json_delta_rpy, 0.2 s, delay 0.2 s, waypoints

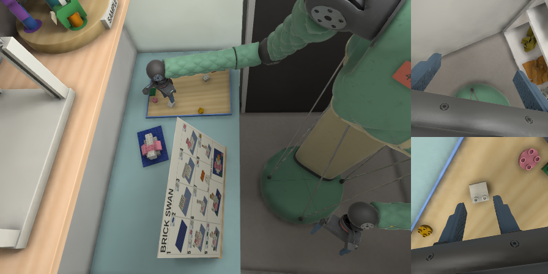R 262 -787 73, 0 0 -100, -4 -100 0, 41. L 361 144 -11, 50 0 -86, 0 -100 0, 110. Base. Camera 595 -147 1049, -26 -33 -91, -62 77 -11

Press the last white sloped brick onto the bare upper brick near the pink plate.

{"right": {"position": {"x": -0.5, "y": 0.4, "z": -37.7}, "rotation": {"roll": 0.0, "pitch": 0.1, "yaw": 0.9}}, "left": {"position": {"x": 0.2, "y": -0.1, "z": -0.1}, "rotation": {"roll": 0.0, "pitch": 0.3, "yaw": -0.1}}}
